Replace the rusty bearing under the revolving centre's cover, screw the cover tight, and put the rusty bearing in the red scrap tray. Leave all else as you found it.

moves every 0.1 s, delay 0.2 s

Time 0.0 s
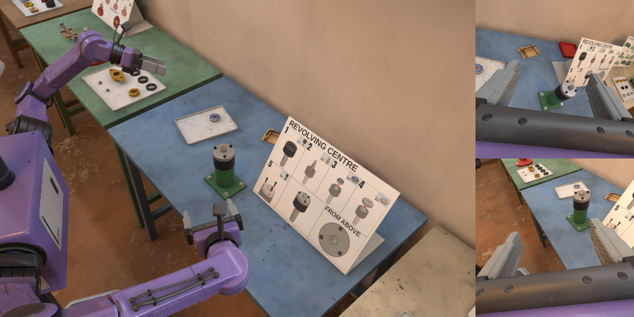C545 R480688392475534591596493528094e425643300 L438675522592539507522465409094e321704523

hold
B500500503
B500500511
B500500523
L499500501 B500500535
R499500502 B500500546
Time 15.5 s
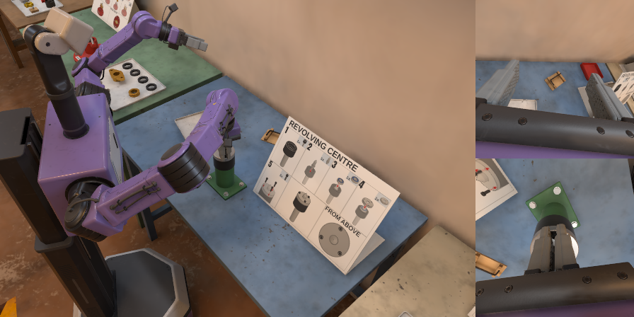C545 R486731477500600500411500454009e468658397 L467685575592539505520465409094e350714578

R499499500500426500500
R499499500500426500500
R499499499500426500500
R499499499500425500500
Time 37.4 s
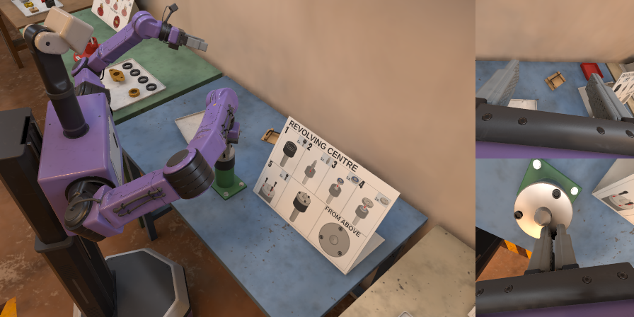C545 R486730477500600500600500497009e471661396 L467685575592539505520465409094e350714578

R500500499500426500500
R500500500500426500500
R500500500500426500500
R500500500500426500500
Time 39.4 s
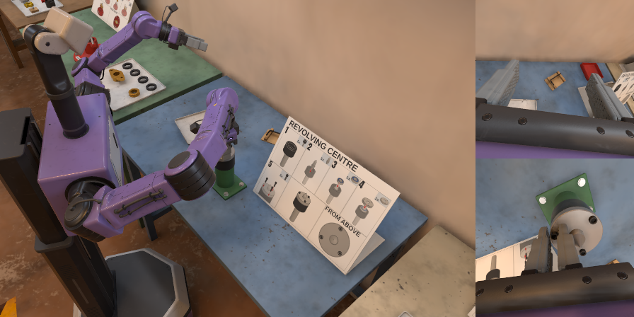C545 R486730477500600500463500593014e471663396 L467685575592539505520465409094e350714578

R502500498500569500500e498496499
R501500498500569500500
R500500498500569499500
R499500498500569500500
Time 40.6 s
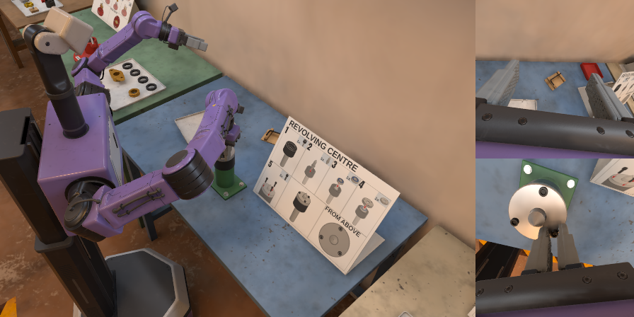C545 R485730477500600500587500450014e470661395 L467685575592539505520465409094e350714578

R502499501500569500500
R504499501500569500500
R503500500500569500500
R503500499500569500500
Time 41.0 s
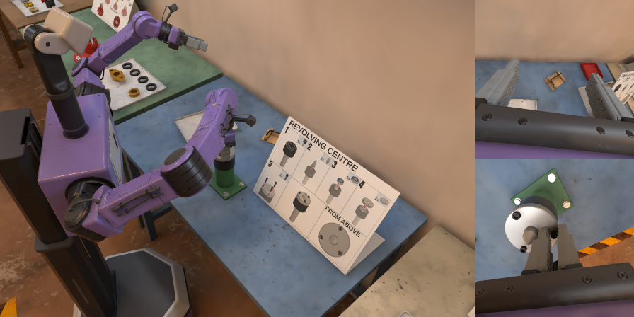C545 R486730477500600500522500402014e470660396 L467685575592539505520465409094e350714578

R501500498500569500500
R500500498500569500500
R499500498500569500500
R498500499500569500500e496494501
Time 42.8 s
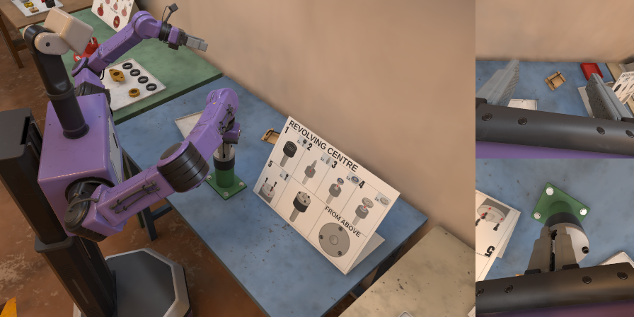C545 R486730477499600500402499518009e468657397 L467685575592539505520465409094e350714578

R500500500500475499500
R500500500500452499500
R500500500500434500500
R500500500500429500500
R500500500500428500500
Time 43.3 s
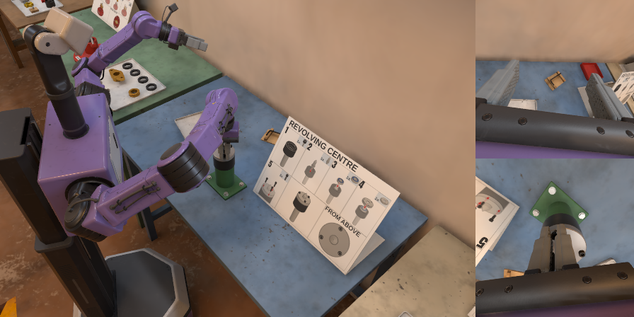C545 R486730477500600500400500493009e468658397 L467685575592539505520465409094e350714578

R500500500500428500500
R500500500500427500500
R500500500500427500500
R499500500500427500500
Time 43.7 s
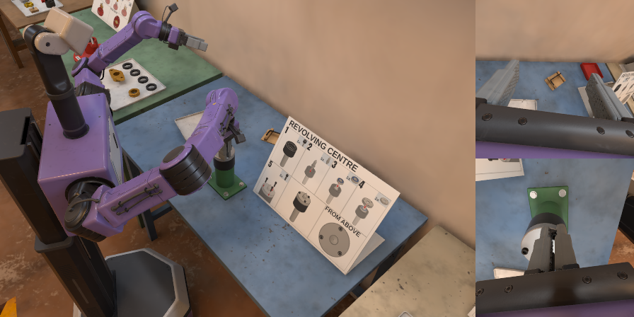C545 R486730477500600500440500420009e469659396 L467685575592539505520465409094e350714578

R499500500500427500500
R499500500500427500500
R499500500500427500500
R500500500500427500500e500500500
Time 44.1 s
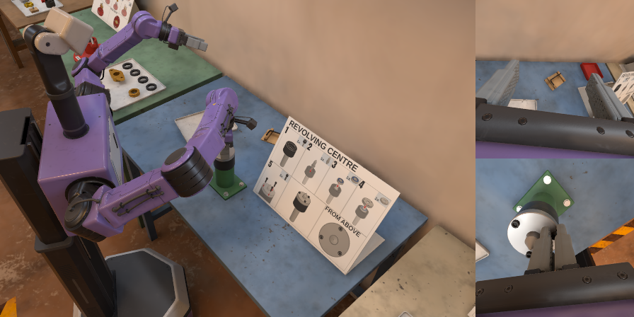C545 R486730477500600500523500403009e470660396 L467685575592539505520465409094e350714578

R500500500500427500500
R500500500500428500500
R500500500500428500500
R500500500500427500500
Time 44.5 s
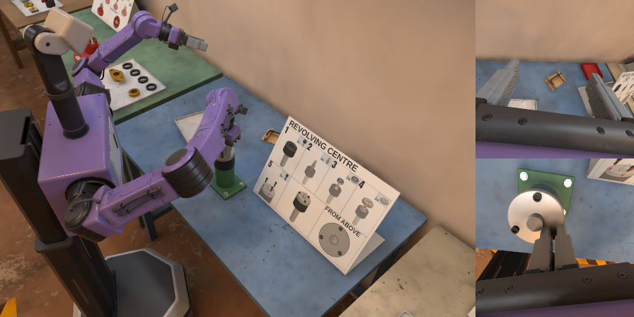C545 R486730477500600500590500456009e470661396 L467685575592539505520465409094e350714578

R500500500500427500500
R500500500500427500500
R500499500500427500500
R500498500500427500500
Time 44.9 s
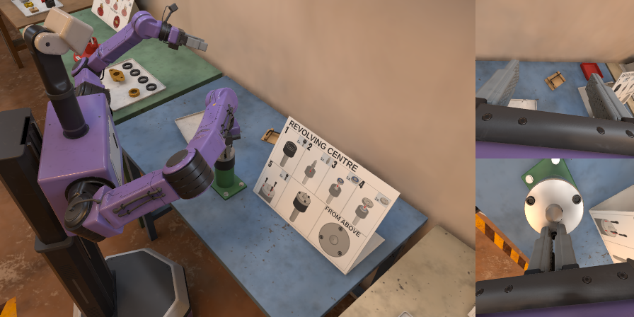C545 R486730477500600500591500541009e471662396 L467685575592539505520465409094e350714578

R500497500500427500500
R500498499499428500500
R500499499499432500500
R500500500500452500500
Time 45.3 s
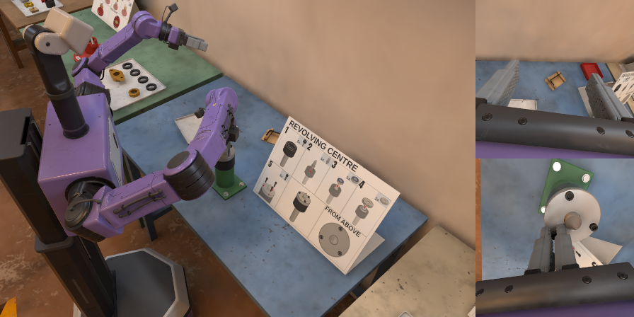C545 R486730477500600501527499596009e471662395 L467685575592539505520465409094e350714578

R500500500500475500500
hold
hold
hold
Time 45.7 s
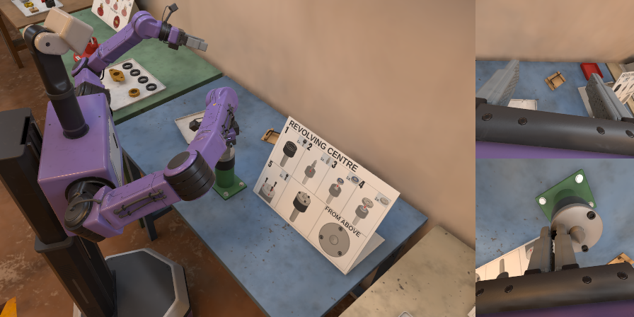C545 R486729477500600500464500593009e471662395 L467685575592539505520465409094e350714578

R500499500500500500510
R500499500500500500507
hold
hold
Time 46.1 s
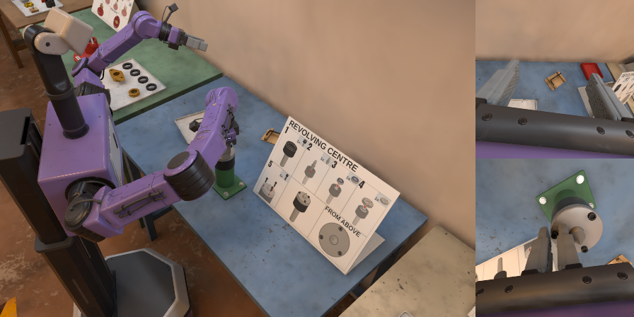C545 R486729477500600500463500593019e471662395 L467685575592539505520465409094e350714578

R500499500500513500500
R501495500500537500500
R503493499500559500500e497494500
R504492498500570500500e496493499
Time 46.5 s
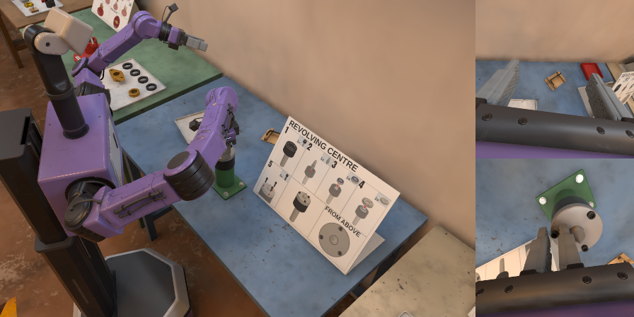C545 R486729477500600500470500595016e471662395 L467685575592539505520465409094e350714578

R506495496500573500500
R507497496500573500500
R510499498500573500500
R512499502501573500500
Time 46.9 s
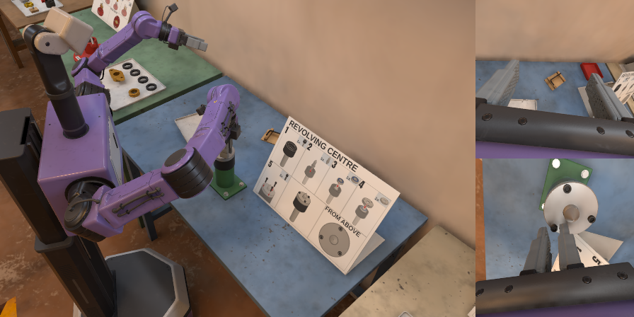C545 R487727477500600500550500587016e470660395 L466685575592539505520465409094e350714578

R513500507500573500500
R512500513500573500500
R511500519500573500500
R510500524500573499500
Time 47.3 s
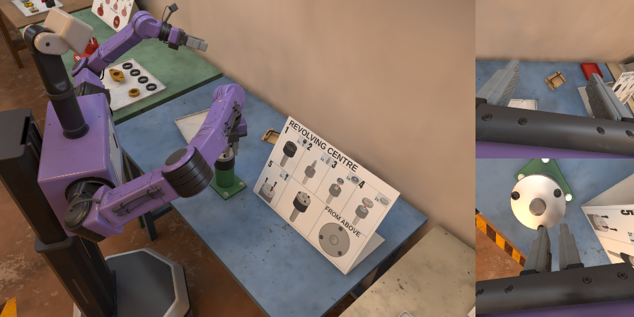C545 R491726477500600500599500517016e470661396 L467685575592539505520465409094e350714578

R506500525500574499500
R501500522500573499500e495500523
R496500516500573499500e495497516
R494500511501573499500e495496510
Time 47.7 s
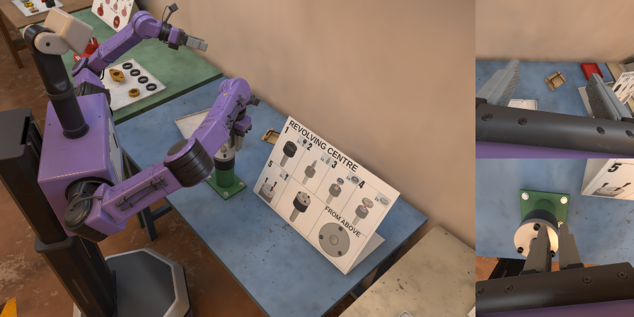C545 R494727485500600500575500434016e470662405 L467685575592539505520465409094e350714578

R493500506501574500500e496495505
R493500502501573500500e497496501
R493500500500573500500
R494502501500573500500
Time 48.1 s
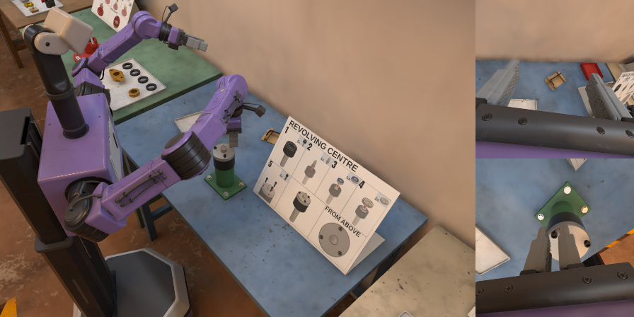C545 R492727489500600500497500400016e468661409 L467685575592539505520465409094e350714578

R495504503500574500500
R497507504500574500500
R498509502500573500500
R500509499500573500500
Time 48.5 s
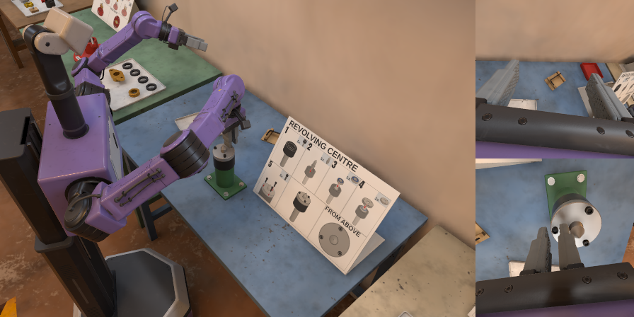C545 R490727490500600500421500439016e467660410 L467685575592539505520465409094e350714578

R500507497500560500500
R500504497500537500500
hold
hold
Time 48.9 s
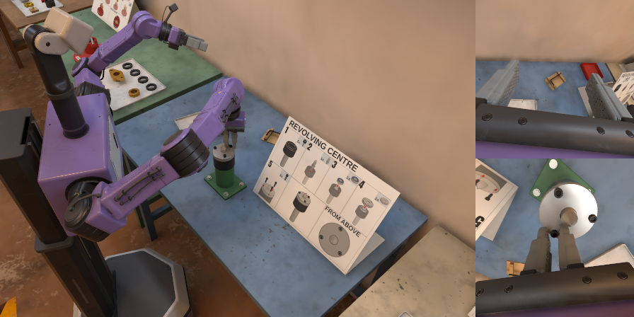C545 R490730490500600500401500515016e467660411 L467685575592539505520465409094e350714578

hold
R500500500501500500484
hold
hold
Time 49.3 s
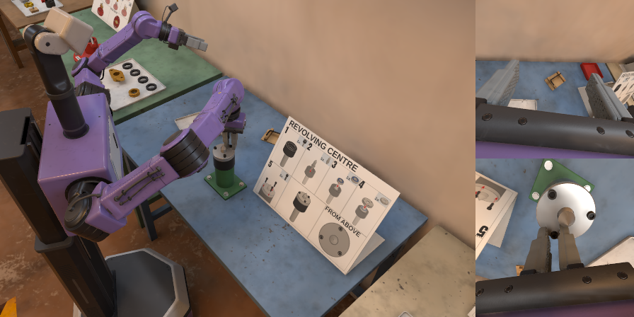C545 R490731490500600500402501521016e467660411 L467685575592539505520465409094e350714578

hold
R500500500500496501500
R500500500500475501500
R500500500500451500500
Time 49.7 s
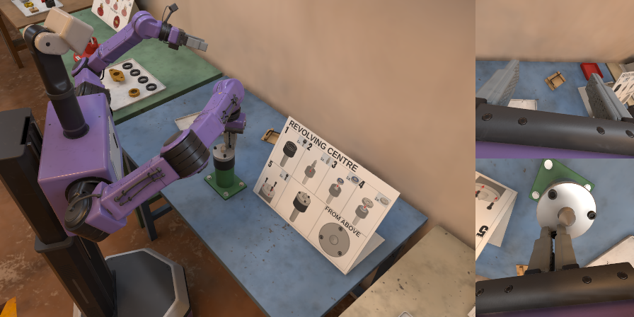C545 R490730490501600500402500522009e467660410 L467685575592539505520465409094e350714578

R500500500500433500500e501501500
R500500500500427500500
R500500500500426500500
R500500500500426499500
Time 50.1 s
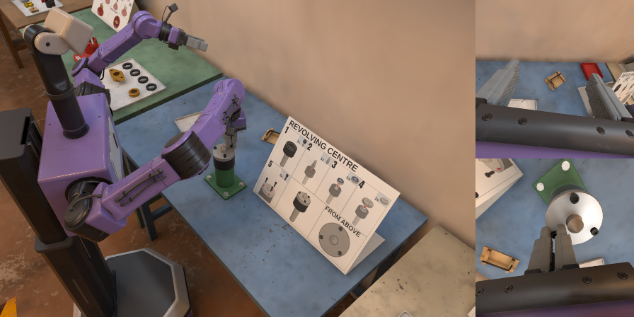C545 R490730490500600500406500466009e468661410 L467685575592539505520465409094e350714578

R500500500500426499500
R500500500500426500500
R500500500500425500500
R500500500500426500500
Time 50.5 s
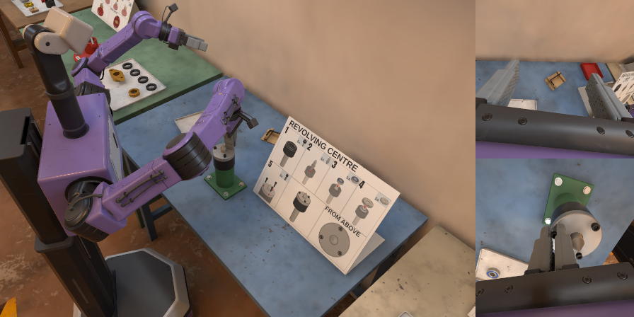C545 R490730490500600500468500405009e469662410 L467685575592539505520465409094e350714578

R500500500501426500500
R500500500501426500500
R500500500501426500500
R500500500500426500500
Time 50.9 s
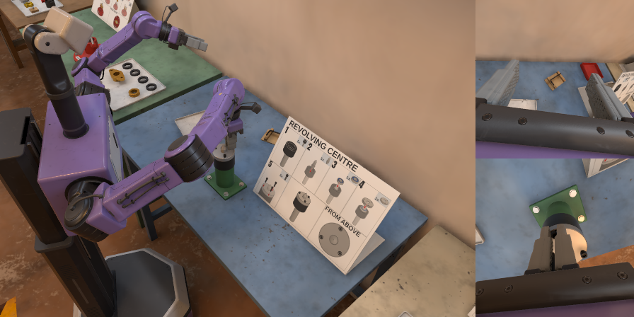C545 R490730490500600500554500416009e469663409 L467685575592539505520465409094e350714578

R500500500500426500500
R500500500500426500500
R500500500500426500500
R500500500500426500500
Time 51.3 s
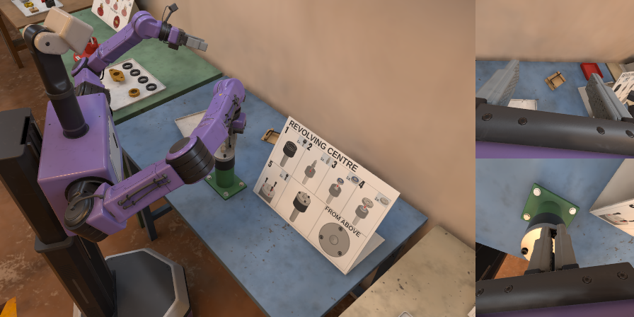C545 R490730490500600500599500489009e470664409 L467685575592539505520465409094e350714578

R500500500500425500500e499499501
R500500500500425500500
R500500500500426500500
R500500500500426500500
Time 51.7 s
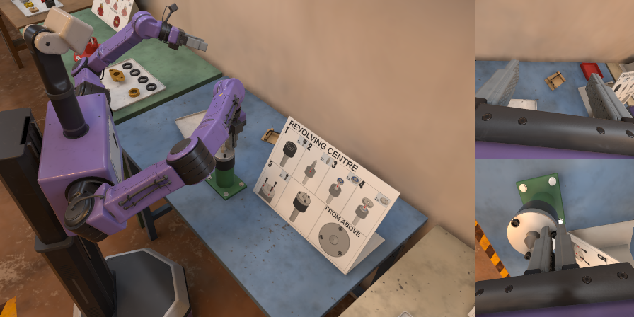C545 R490730490500600500570500571009e470665409 L467685575592539505520465409094e350714578

R500500500500426500500
R500500500500430500500
R500500500500451500500
R500500500500475500500
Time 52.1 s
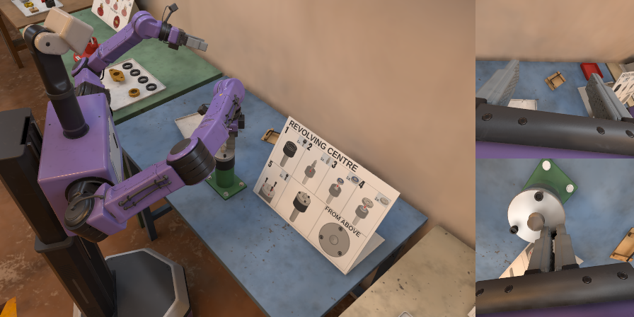C545 R490730490500600500489500599009e470665409 L467685575592539505520465409094e350714578

hold
hold
R500500500500500500500
R500500500500500500510
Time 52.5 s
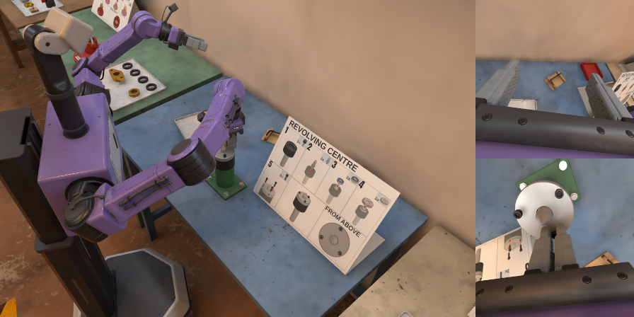C545 R490730490500600500458500591009e471665409 L467685575592539505520465409094e350714578

R500500500500500500505
R500500500500504500500
R502500500500525500500
R503500499500549500500
